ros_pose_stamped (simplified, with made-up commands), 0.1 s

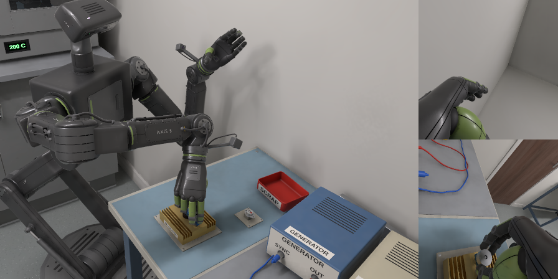R 532 -197 71, 0 0 -100, 39 -92 0, 21, tips 15 28 124, 24 64 126, 6 64 125, -10 40 66, -22 40 59. L 418 145 393, 45 -83 33, -48 -53 -69, 96, tips 15 12 123, 21 -106 124, 4 -106 125, -13 -107 122, -28 -104 102. Base. Camera 861 -874 756, -35 78 -52, 90 44 5
right_pose: {position: {x: 0.5317, y: -0.1966, z: 0.0709}, orientation: {x: 0.980, y: 0.197, z: 0.002, w: 0.001}}
right_gripper: {position: 0.0212}
right_thumb: {thumb_x: 0.0153, thumb_y: 0.0279, thumb_z: 0.1243}
right_index: {index_x: 0.0242, index_y: 0.0642, index_z: 0.1257}
right_middle: {middle_x: 0.0061, middle_y: 0.0642, middle_z: 0.1249}
right_ring: {ring_x: -0.0097, ring_y: 0.0399, ring_z: 0.0657}
right_little: {little_x: -0.0216, little_y: 0.0396, little_z: 0.0590}
left_pose: {position: {x: 0.4181, y: 0.1445, z: 0.3926}, orientation: {x: 0.336, y: -0.473, z: 0.808, w: 0.103}}
left_gripper: {position: 0.0960}
left_thumb: {thumb_x: 0.0151, thumb_y: 0.0120, thumb_z: 0.1231}
left_index: {index_x: 0.0211, index_y: -0.1057, index_z: 0.1242}
left_middle: {middle_x: 0.0040, middle_y: -0.1062, middle_z: 0.1253}
left_ring: {ring_x: -0.0125, ring_y: -0.1069, ring_z: 0.1215}
left_little: {little_x: -0.0281, little_y: -0.1044, little_z: 0.1022}
base: {forward: 0.0000, left: 0.0000, turn_left: 0.000}

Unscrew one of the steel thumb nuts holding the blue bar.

right_pose: {position: {x: 0.5315, y: -0.1963, z: 0.0707}, orientation: {x: 0.928, y: 0.372, z: 0.002, w: 0.000}}
right_gripper: {position: 0.0041}
right_thumb: {thumb_x: 0.0163, thumb_y: 0.0429, thumb_z: 0.1203}
right_index: {index_x: 0.0222, index_y: 0.0552, index_z: 0.1237}
right_middle: {middle_x: 0.0061, middle_y: 0.0582, middle_z: 0.1229}
right_ring: {ring_x: -0.0097, ring_y: 0.0410, ring_z: 0.0637}
right_little: {little_x: -0.0206, little_y: 0.0395, little_z: 0.0570}
left_pose: {position: {x: 0.4182, y: 0.1446, z: 0.3926}, orientation: {x: 0.336, y: -0.473, z: 0.808, w: 0.103}}
left_thumb: {thumb_x: 0.0150, thumb_y: 0.0120, thumb_z: 0.1231}
left_index: {index_x: 0.0211, index_y: -0.1056, index_z: 0.1242}
left_ring: {ring_x: -0.0126, ring_y: -0.1069, ring_z: 0.1215}
base: {forward: 0.0000, left: 0.0001, turn_left: 0.000}
